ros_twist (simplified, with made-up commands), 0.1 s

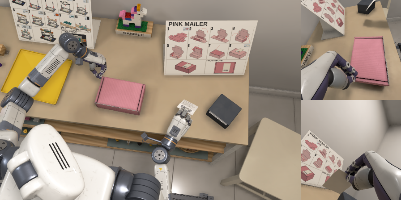R 457 -313 173, 83 -29 -47, 45 -15 88, 0, tips 15 41 123, 24 50 125, 6 51 125, -11 43 56, -22 42 51. L 552 109 141, -38 -3 -92, -50 85 17, 0, tips 15 -41 124, 24 -49 125, 6 -50 125, -10 -42 60, -22 -40 55. Base. Camera 48 -254 1330, 34 8 -94, 23 -97 0

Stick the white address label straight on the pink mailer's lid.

right_twist: {linear: {x: 0.036, y: 0.234, z: -0.006}, angular: {x: -0.01, y: -0.01, z: 0.26}}
right_gripper: {position: 0.000}
right_thumb: {thumb_x: 0.000, thumb_y: 0.000, thumb_z: 0.000}
right_index: {index_x: 0.000, index_y: 0.000, index_z: 0.000}
right_middle: {middle_x: 0.000, middle_y: 0.000, middle_z: 0.000}
right_ring: {ring_x: 0.000, ring_y: 0.000, ring_z: 0.000}
right_little: {little_x: 0.000, little_y: 0.000, little_z: 0.000}
left_twist: {linear: {x: 0.000, y: 0.000, z: 0.000}, angular: {x: 0.00, y: 0.00, z: 0.00}}
left_gripper: {position: 0.000}
left_thumb: {thumb_x: 0.000, thumb_y: 0.000, thumb_z: 0.000}
left_index: {index_x: 0.000, index_y: 0.000, index_z: 0.000}
left_middle: {middle_x: 0.000, middle_y: 0.000, middle_z: 0.000}
left_ring: {ring_x: 0.000, ring_y: 0.000, ring_z: 0.000}
left_little: {little_x: 0.000, little_y: 0.000, little_z: 0.000}
cmd_vel: {linear: {x: 0.000, y: 0.000}, angular: {z: 0.00}}
